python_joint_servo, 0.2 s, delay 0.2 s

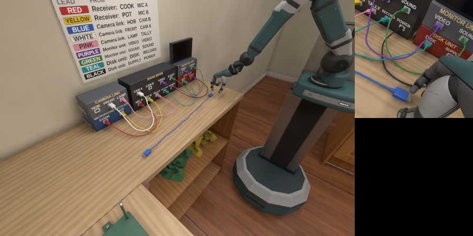R joints 67 30 125 -15 26, 285 -467 48, 28 1 -96, 4 -100 0, 19, tips 15 23 125, 15 70 126, 7 43 74. Torso joints 650. Base. Camera 1120 -33 540, -58 -53 -62, -67 74 0
arm.servo_j([1.177, 0.523, 2.181, -0.256, 0.454])
arm.gripper.move(0.019)
arm.move_thumb(0.015, 0.023, 0.125)
arm.move_index(0.015, 0.070, 0.126)
arm.move_middle(0.007, 0.043, 0.074)
torso.move(0.650)
base.move(0.000, 0.000, 0.000)

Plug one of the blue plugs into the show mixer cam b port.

arm.servo_j([1.174, 0.550, 2.148, -0.254, 0.461])
arm.move_index(0.015, 0.070, 0.125)
